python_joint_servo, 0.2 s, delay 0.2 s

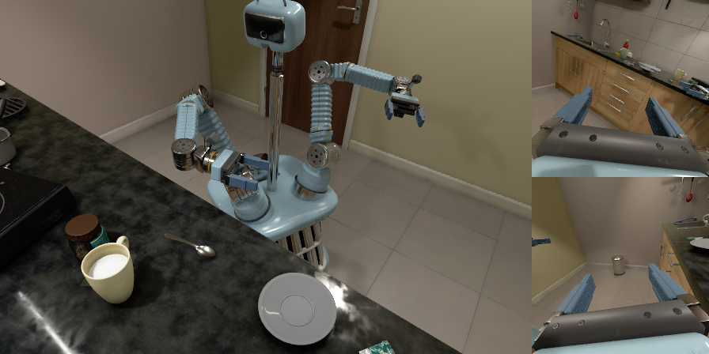R joints 11 -37 -18 124 60 66 80, 333 -284 45, 75 66 -7, 66 -75 7, 94. L joints 12 -35 -15 119 60 68 96, 336 284 72, 74 -67 -7, -66 -74 14, 94. Torso joints 224. Camera 964 -658 611, -67 42 -62, 52 86 2
right.servo_j([0.194, -0.641, -0.306, 2.168, 1.053, 1.145, 1.390])
right.gripper.move(0.094)
left.servo_j([0.214, -0.616, -0.266, 2.076, 1.051, 1.191, 1.670])
left.gripper.move(0.094)
torso.move(0.224)

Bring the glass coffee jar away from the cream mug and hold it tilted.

right.servo_j([0.190, -0.640, -0.318, 2.185, 1.056, 1.142, 1.368])
left.servo_j([0.214, -0.617, -0.275, 2.095, 1.055, 1.188, 1.647])
torso.move(0.242)
